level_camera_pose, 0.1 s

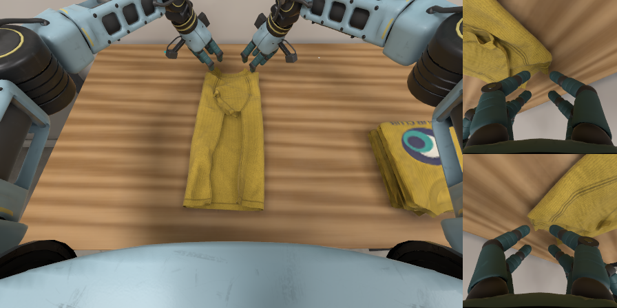R 71 415 542, -29 91 29, -71 0 -71, 28, tips 18 -22 131, 19 22 131, -19 22 131, -19 -22 131. L -64 413 549, 32 91 26, -64 0 77, 28, tips 18 22 131, 19 -22 131, -19 -22 131, -19 22 131. Base. Head 0 62. Camera 493, 0 88 47, 100 0 0
R518604386471591529429500429028t500500500i500500500m500500500r500500500 L484603387532591526436500577028t500500500i500500500m500500500r500500500 B500500500 E500500

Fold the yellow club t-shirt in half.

R515610389470591530428500430028 L487610390532591527436500576028
